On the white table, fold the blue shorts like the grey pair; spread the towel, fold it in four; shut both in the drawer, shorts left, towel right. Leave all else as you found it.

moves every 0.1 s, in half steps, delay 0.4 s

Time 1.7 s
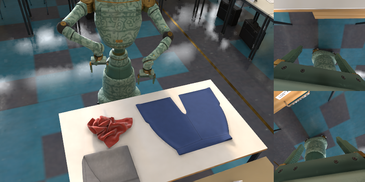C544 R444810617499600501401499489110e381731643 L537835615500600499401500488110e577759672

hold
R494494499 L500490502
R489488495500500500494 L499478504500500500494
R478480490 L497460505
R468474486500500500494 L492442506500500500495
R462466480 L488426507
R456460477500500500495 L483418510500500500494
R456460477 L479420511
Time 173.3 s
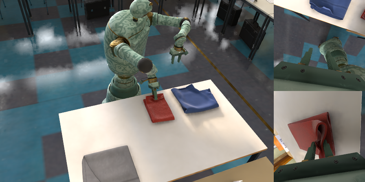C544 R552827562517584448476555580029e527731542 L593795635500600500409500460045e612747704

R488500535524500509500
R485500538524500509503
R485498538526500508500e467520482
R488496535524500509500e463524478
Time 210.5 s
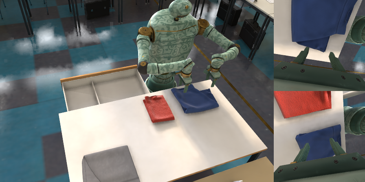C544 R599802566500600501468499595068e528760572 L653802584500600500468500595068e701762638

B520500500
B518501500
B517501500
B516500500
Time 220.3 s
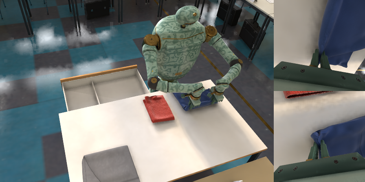C544 R614826545495599514467485593010e546775552 L657825559495599513468486594008e702775611

R491454520496500499500 L495454521499500497500
R492454523 L495454521
R491454525497500501500 L495454521498500499500
R490454522497500501500 L494456523e510474501
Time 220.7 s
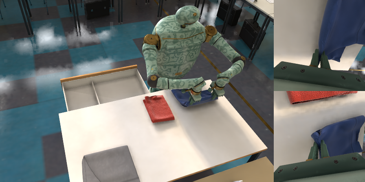C544 R613816547495599512467487594010e544768550 L657816561495599511468488594008e705768610

R490454522 L494456523498500499500
R492456523498500499500 L492456523499500497500
R491456525 L492456523499500497500
R489458526498500499500 L493458525499500497500
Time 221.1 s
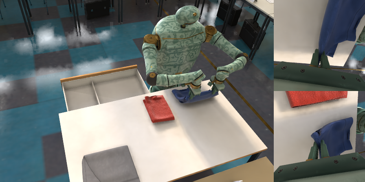C544 R611807552496599510468489594010e542762548 L655806565496599510468490594008e708761611

R489458526496498499500 L493458527498500499500
R491458526 L492458529496500499500
R490458528497500501500 L493460527
R488458528497500501500 L493458527499500497500
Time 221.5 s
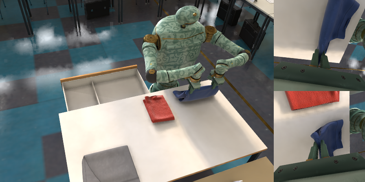C544 R610797556497600508468491594010e540754546 L654797570497600508467492594008e710755611

R489458526 L491458525499500497500
R489458524498500499500 L491458525
R492456523496500499500 L494456523498502499500
R493454521 L495454521496500499500e501468504
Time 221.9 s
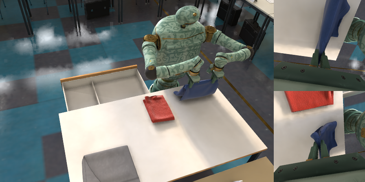C544 R608789562498600506467494594010e539747545 L652789575498600505467494594008e712748612

R493454519497500501500 L495454520
R492454516496500501500 L494454517499500497500
R493456514 L495456513499500497500
R493462513498500499500 L496462511498500499500
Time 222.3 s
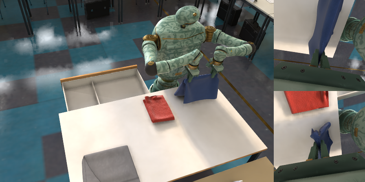C544 R606780566499600504467496594010e538739546 L650780580499600503468496595008e713740613

R497470509 L499472510498500499500
R497478508 L500480506
L501488503
L499494502
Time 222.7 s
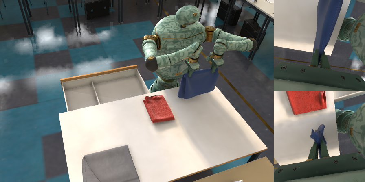C544 R605771570499600501467498594010e538730547 L649771584500600501467499595008e712732614

hold
hold
hold
hold
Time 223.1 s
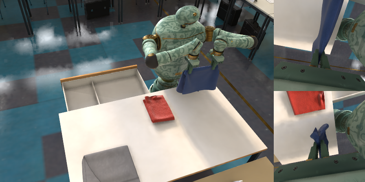C544 R604767571499600501467499594010e538726548 L648766585499600500467499595008e712729615

hold
hold
hold
hold
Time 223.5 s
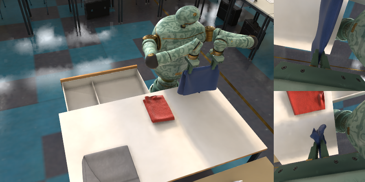C544 R604767571499600501467499594010e538726548 L648766585499600501467499595008e712728615

hold
hold
hold
hold
